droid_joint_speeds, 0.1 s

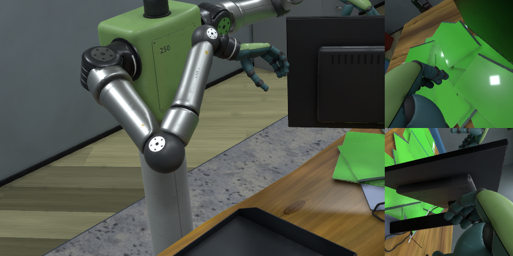R joints 70 19 -56 135 49 -82 7, 388 77 416, 57 17 -80, 6 97 24, 50, tips 15 15 124, 21 79 125, 4 80 125, -12 80 122, -27 82 109. L joints -8 83 40 119 71 -96 43, 416 486 427, 0 0 -100, -91 -41 0, 96, tips 15 12 123, 21 -106 124, 4 -106 125, -13 -107 122, -28 -104 102. Camera 1283 -1145 1079, -62 63 -46, 74 67 -8

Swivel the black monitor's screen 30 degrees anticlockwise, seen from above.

[0.11, -0.23, -0.19, 0.16, 0.02, 0.10, -0.27, 0.48, 0.000, 0.000, 0.000, 0.000, 0.000, 0.000, 0.000, 0.000, 0.000, 0.000, 0.000, 0.000, 0.000, 0.000, 0.000, 0.00, 0.00, 0.00, 0.00, 0.00, 0.00, 0.00, 0.00, 0.000, 0.000, 0.000, 0.000, 0.000, 0.000, 0.000, 0.000, 0.000, 0.000, 0.000, 0.000, 0.000, 0.000, 0.000]
